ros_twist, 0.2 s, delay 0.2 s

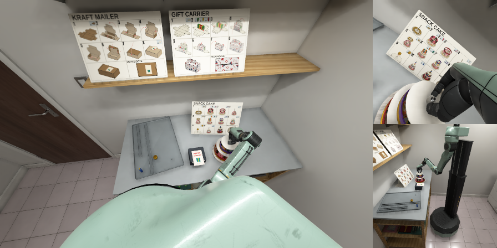R 202 -596 986, 1 -3 -100, 72 -69 2, 6, tips 20 37 148, 21 71 150, 8 54 76, -13 52 68. Base. Head -43 52. Camera 85 -51 1761, 45 -42 -79, -68 -73 0

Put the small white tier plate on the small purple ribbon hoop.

twist: {linear: {x: 0.000, y: 0.000, z: 0.000}, angular: {x: 0.00, y: 0.00, z: 0.00}}
gripper: {position: 0.000}
thumb: {thumb_x: -0.004, thumb_y: -0.016, thumb_z: 0.006}
index: {index_x: -0.005, index_y: 0.019, index_z: 0.009}
middle: {middle_x: 0.000, middle_y: 0.000, middle_z: 0.000}
ring: {ring_x: 0.000, ring_y: 0.000, ring_z: 0.000}
cmd_vel: {linear: {x: 0.000, y: 0.000}, angular: {z: 0.00}}
head: {pan: 0.00, tilt: 0.00}
